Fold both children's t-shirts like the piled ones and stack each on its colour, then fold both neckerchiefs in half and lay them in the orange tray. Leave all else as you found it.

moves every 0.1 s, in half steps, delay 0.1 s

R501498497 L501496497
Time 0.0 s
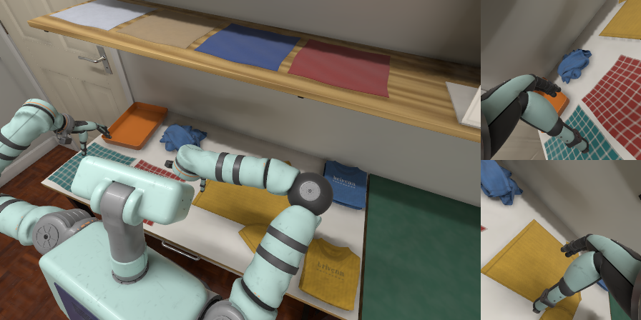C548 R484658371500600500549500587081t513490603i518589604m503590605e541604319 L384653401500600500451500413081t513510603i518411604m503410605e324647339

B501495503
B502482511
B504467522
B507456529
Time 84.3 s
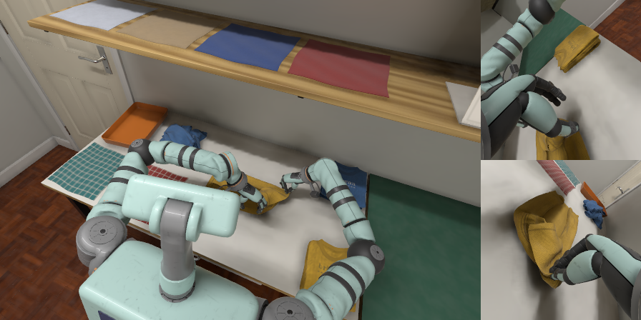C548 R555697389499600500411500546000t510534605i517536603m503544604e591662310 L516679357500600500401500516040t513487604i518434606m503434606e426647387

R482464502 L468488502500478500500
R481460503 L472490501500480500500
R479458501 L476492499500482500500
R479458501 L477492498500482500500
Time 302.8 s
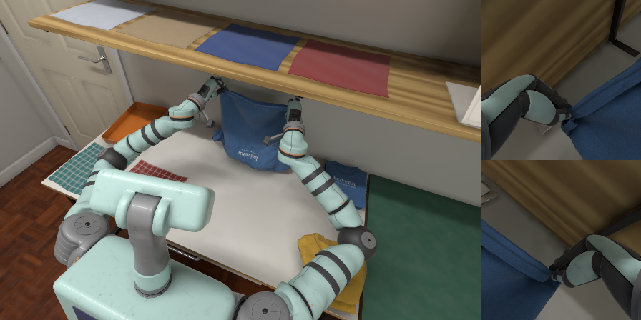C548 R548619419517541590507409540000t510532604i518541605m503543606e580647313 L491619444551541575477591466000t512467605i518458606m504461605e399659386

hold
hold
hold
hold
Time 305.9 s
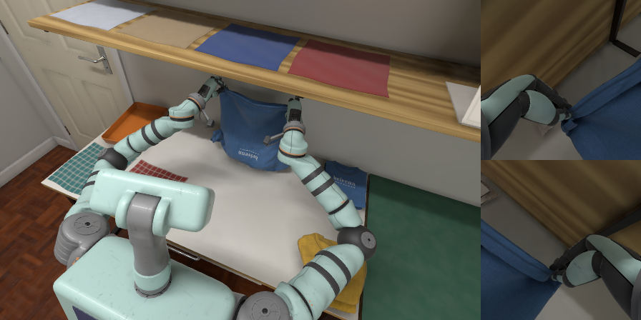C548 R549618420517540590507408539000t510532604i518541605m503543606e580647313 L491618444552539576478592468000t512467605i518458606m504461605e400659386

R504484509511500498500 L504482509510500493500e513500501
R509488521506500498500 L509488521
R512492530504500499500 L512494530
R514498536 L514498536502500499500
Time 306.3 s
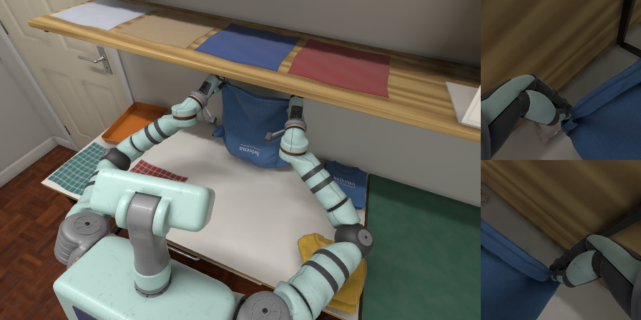C548 R551615424517533593506406532000t510532604i518541605m503543606e577647316 L493615449553533578481594473000t512467604i518458606m504461605e404658387

R515498538 L515496538
R517496537 L515496538502500499500
R516496535 L514496536
R516496535503500501500 L516496535502500499500
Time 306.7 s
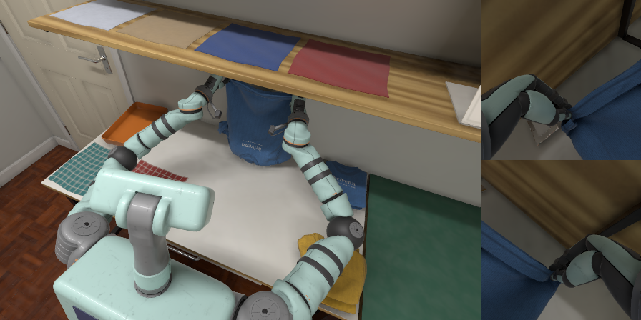C548 R554615433517532593506405532000t510532604i518541605m503543606e574647320 L496615457553532578482595474000t512467604i518458606m504461605e409657387

R514498532 L514498532
R507504514496500501500 L506506513497500502500
R499512496491500501500 L497512495492500505500
R495514484489500502500e509486492 L494514487490500507500
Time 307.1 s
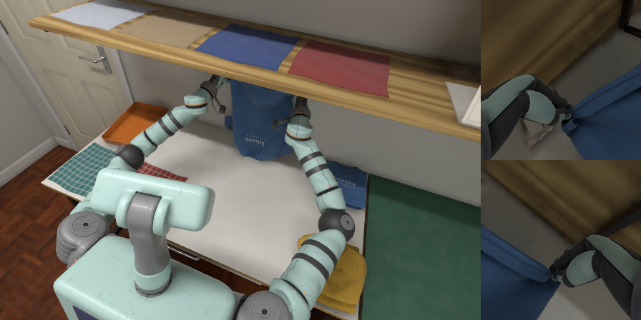C548 R557617440517533593506406533000t510532604i518541605m503543606e570646324 L499617464553533578481594473000t512467604i518458606m504461605e414655388

R494518483487502502500e511486491 L494518483488500508500
R491524475485502503500 L489524476488500508500e477494501
R485528467485500503500 L486528468489500509500
R483526463488498503500 L485526462490500507500
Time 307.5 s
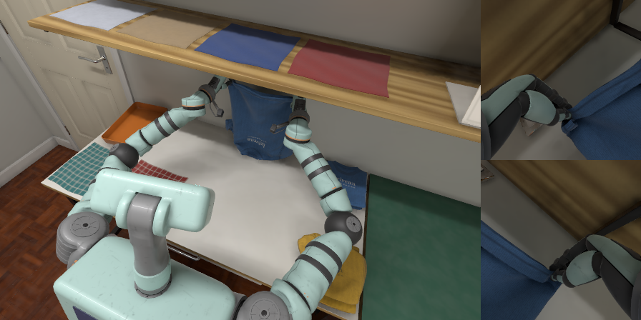C548 R556622436517542589508409541000t510532604i518541605m503543606e573644320 L497622460551542575476591465000t512467604i518458606m504461605e409654388

R485530462489500502500 L484530460490500507500
R485528462488500500500 L485528462488500508500
R485528462487500502500 L486528464488500508500
R485528462488500503500 L485528462491500508500
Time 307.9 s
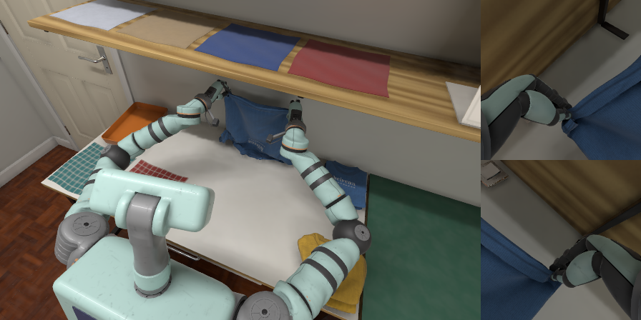C548 R552629428516550585509414549000t510532604i518541605m503543606e578646315 L494629452549551571472586458000t512467604i518458606m504461605e402656387

R483528463488500503500 L485530462490500507500
R484532460485500503500e513498484 L484532460488500508500e476502496
R483534459485500503500e512496482 L483532459487500509500
R483534459485500503500 L483534459487500509500
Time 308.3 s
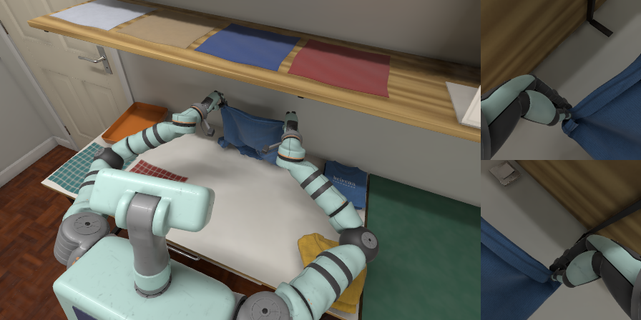C548 R549637420515559579511419558000t510532604i518541605m503543606e581646311 L491637444545559567467581451000t512467604i518458606m504461605e396658386

R483534459483500504500 L484534458487500509500
R483536459483500504500 L484536458487500509500
R481536460485500503500 L483536459488500510500
R483536459485500503500 L483536459488502510500
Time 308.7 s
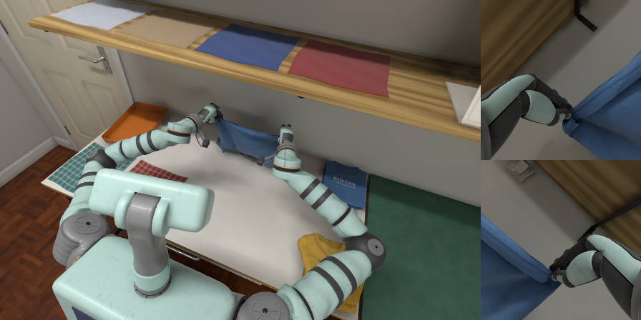C548 R545646410513568572513427567000t510532604i518541605m503543606e584647307 L487646435541568561462573444000t512467604i518458606m504461605e390659384

R483536459485500503500 L484536458487502509500
R482534457485500503500e507498488 L484534458487500509500
R483534459483500504500 L483534459487500509500
R483534459483500504500 L483534459487500509500
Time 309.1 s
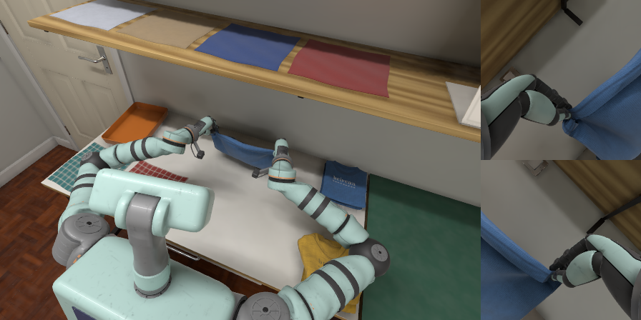C548 R541655401512576564514435575000t510532604i518541605m503543606e586648304 L483655425536576554457565437000t511466604i518458606m504461605e386661383

R483536459483500504500 L483536459485500510500
R483536459483500504500 L484536458485500510500e489498498
R483534459482500502500 L484536458487500509500e491498497
R484534460484500501500 L483534459488500510500
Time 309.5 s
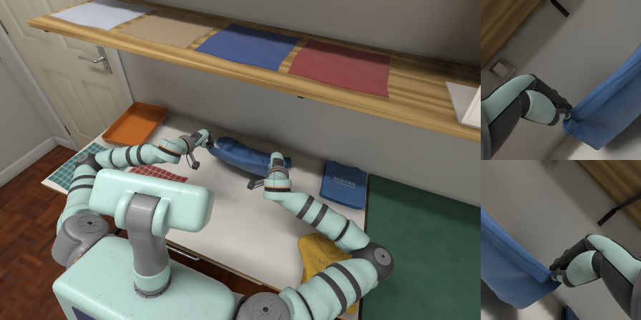C548 R537664392510584554516445582000t510533604i518541605m503543606e587649302 L479664416531584545453555431000t511466604i518458606m504461605e383661381

R481534460485500503500 L483534459486500512500
R481536460483500504500 L484536458485500510500
R483536459483500504500e501500497 L485536459487500509500
R483536459483500504500 L485536459487500509500
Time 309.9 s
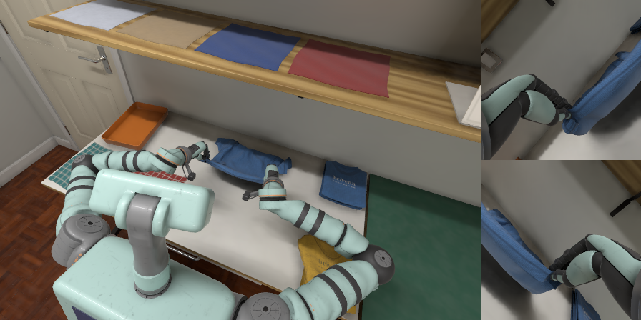C548 R533674382508590542517457589000t510533604i518541605m503543606e588649300 L475674406524590535449543425000t511466604i518458606m504461605e380662380

R483534459483500504500 L484534458485500510500
R483534463485500503500 L485532462487500509500
R485532467485500503500 L487530465488500508500
R485530467485500503500 L485530467488500508500
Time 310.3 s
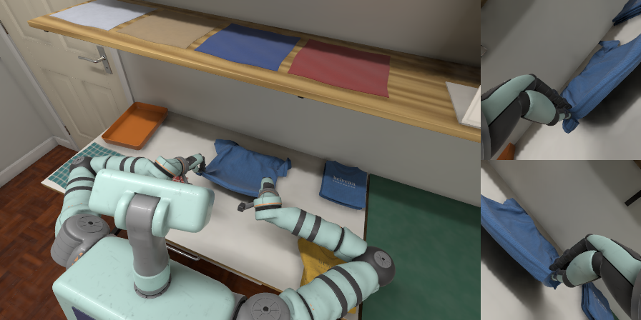C548 R530681374506594532518467593000t510533604i518541605m503543606e588651300 L472682398519594527447533422000t511466604i518458606m504461605e379663379

R485528467487500502500 L487530465488500508500
R485528467487500502500 L487530465489500509500
R485530467485500503500 L487528465489500509500
R485530467486500504500 L488528467488500508500
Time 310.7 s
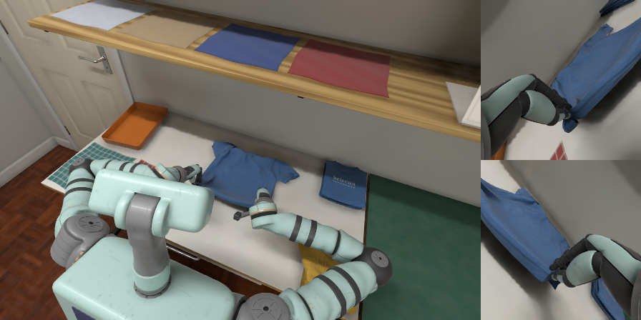C548 R526689367504597522518477596000t510533604i518541605m503543606e587652300 L469689390513597519445523420000t511466604i518458606m504461605e378665378

R486530468488500503500 L488530467488500508500
R488528470487500502500 L486528468488500508500
R488526470485500503500 L488526470488500508500
R489526472485500503500 L489526472488500508500
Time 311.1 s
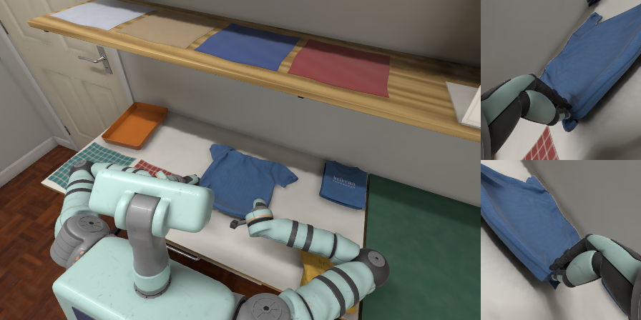C548 R523696359502599512519488597000t510533604i518541605m503543606e587655301 L466696383507599511444513418000t511466604i518458606m504461605e378667378

R488524474488500503500 L491524475488500508500
R492514484 L495514484
R498502494497500499500
L499498496498500501500
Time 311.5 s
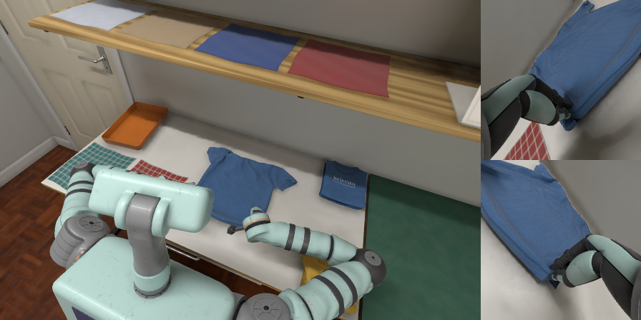C548 R521702354500600504519496598000t510533604i518541605m503543606e586657301 L464702378502600503444504417000t511466604i518458606m504461605e378668377

hold
R499498498
hold
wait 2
R504484509506500498500 L504484509505500497500
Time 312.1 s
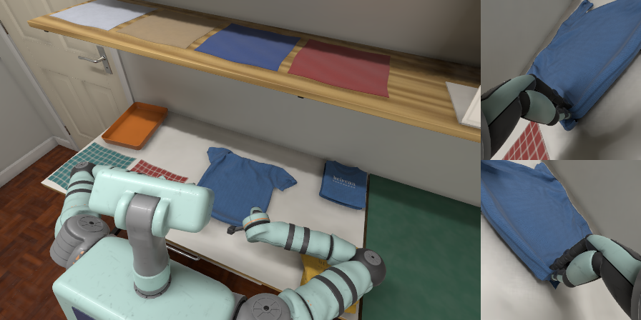C548 R521702354501600503519497598000t510533604i518541605m503543606e586657301 L464702378502600503444503417000t511466604i518458606m504461605e378668377

R509470521511500498500 L510470522510500493500
R511466524513500498500 L511466524512500492500
R512466526515500497500 L510466527512500492500
R512458530517500496500 L512458533515500490500
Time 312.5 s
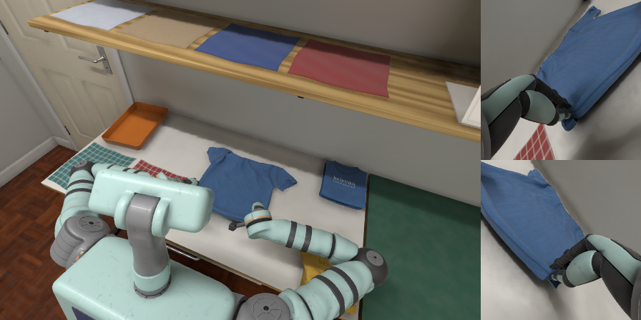C548 R523697358502600510519490598000t510533604i518541605m503543606e587655301 L466697382506599508444510418000t511466604i518458606m504461605e378667378

R515448538521500496500 L515448538517500489500
R518446538521500496500 L516446540518500488500
R518446538521500496500e505482497 L516446540518500488500
R516446540521500496500e503484498 L516446540518500488500
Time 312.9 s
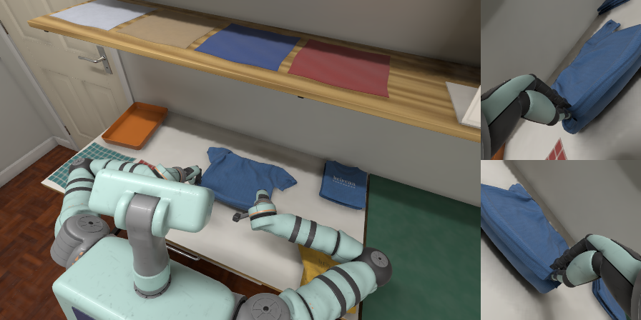C548 R527687367505597524518476595000t510533604i518541605m503543606e587652300 L469687391514597520445524420000t511466604i518458606m504461605e378664379

R517446541521500496500e502490499 L516446540518500488500
R518446543524500496500 L518446543518500488500
R520448545524500496500 L520446545519500485500
R521446546523500495500 L519444547519500485500
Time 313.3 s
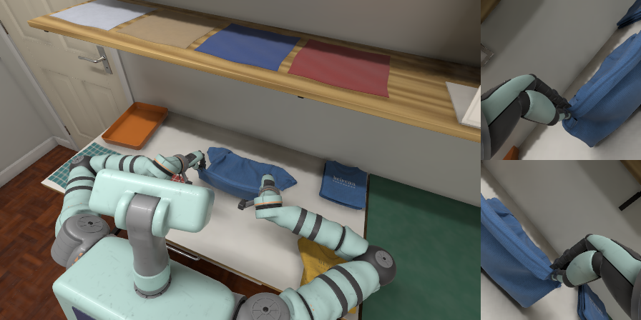C548 R531676377507592539517460590000t510533604i518541605m503543606e588649300 L473676401522592533448539424000t511466604i518458606m504461605e379662380

R521446546523500495500 L519446547520500487500
R521446546524500496500 L519446547520500487500
R520446545524500496500 L518446546520500487500
R520446545523500495500 L518446546520500487500e513494506
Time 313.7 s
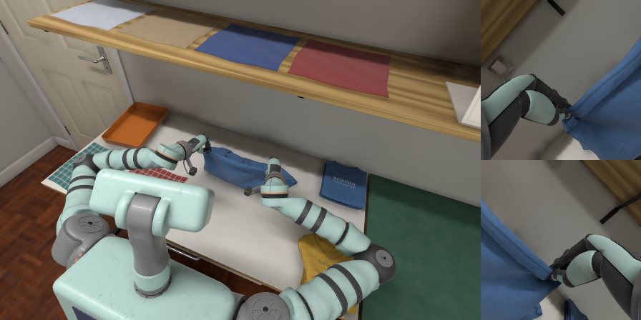C548 R536662390510582556515443581000t510533604i518541605m503543606e587648301 L479662414532582547454557432000t511466604i518458606m504461605e383661381

R521446546523500495500 L519446547520500487500
R521446546524500496500 L521448546520500487500
R521450546524500496500e493498514 L520450545519500485500
R519450547524500496500 L518450546519500485500
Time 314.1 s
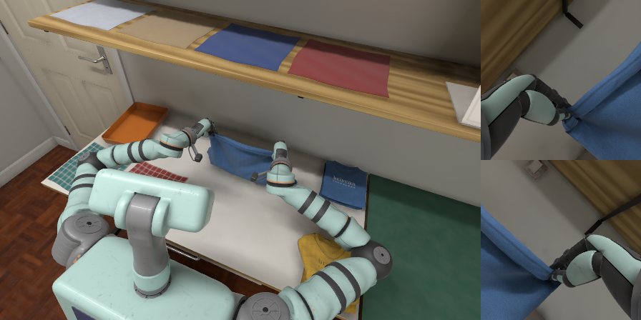C548 R541652400513573567513431571000t510533604i518541605m503543606e586648303 L483652424538573557459569440000t511466604i518458606m504461605e385660382

R518448546524500496500 L519448547520500487500
R520448545523500495500 L519448547520500487500
R521450546523500495500 L519448547520500487500
R521450546524500496500 L519450547520500487500
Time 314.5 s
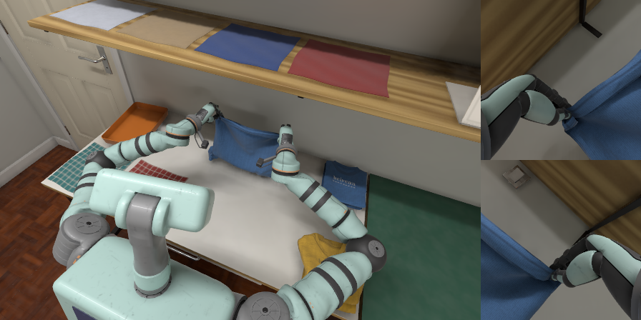C548 R546639413515558580510419557000t509533604i518540605m503543606e583648308 L488639437546558567467581452000t511466604i518458606m504461605e393660385

R520450545524500496500e481502526 L518452546520500487500e534496509
R516456540519500497500 L516456540517500489500
R515462533515500497500 L515462533512500490500
R514466532515500497500 L514464532511500491500
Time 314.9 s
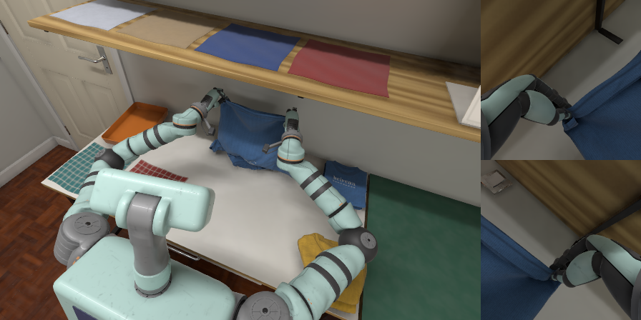C548 R550630423516546587508411545000t509533604i518540605m503543606e580648312 L492631447550546574474589462000t511466604i518458606m504461605e398659386

R514464532515500497500 L514464532513500491500
R514464532515500497500 L514464532513500491500
R514464532515500497500 L514464532512500492500
R514464532515500497500 L512464533512500492500
